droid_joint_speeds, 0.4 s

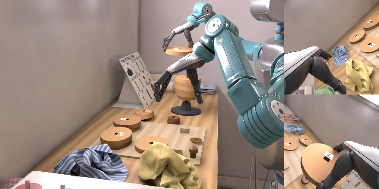R joints 92 68 -42 110 93 -89 28, 485 -301 1124, -1 19 -98, 95 30 5, 96, tips 15 -21 118, 21 114 120, 4 111 121. L joints 56 66 -6 138 76 -109 49, 409 319 1052, 0 0 -100, -100 0 0, 96, tips 15 12 123, 21 -106 124, 4 -106 125. Torso joints 232. Base. Camera 313 1260 1289, 21 -95 -24, -98 -22 2

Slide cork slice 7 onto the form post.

[0.25, 0.06, 0.17, -0.71, 0.22, -0.45, -0.72, 0.00, 0.000, 0.000, 0.000, 0.000, 0.000, 0.000, 0.000, 0.000, 0.000, 0.00, 0.00, 0.00, 0.00, 0.00, 0.00, 0.00, 0.00, 0.000, 0.000, 0.000, 0.000, 0.000, 0.000, 0.000, 0.000, 0.000, 0.000, 0.000, 0.000, 0.000]
